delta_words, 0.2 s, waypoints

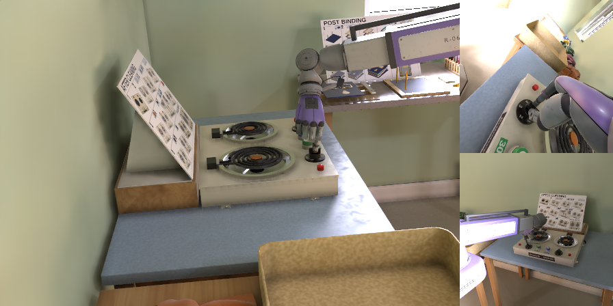R 190 565 1342, -6 100 2, -7 1 -100, 0, tips 16 40 121, 16 63 122, 7 33 70, -8 29 65, -17 31 57. Base. Camera 662, -3 39 92, 100 8 0

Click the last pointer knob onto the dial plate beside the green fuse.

R up 3t500500499i500501500m500500500r500500499l500500500
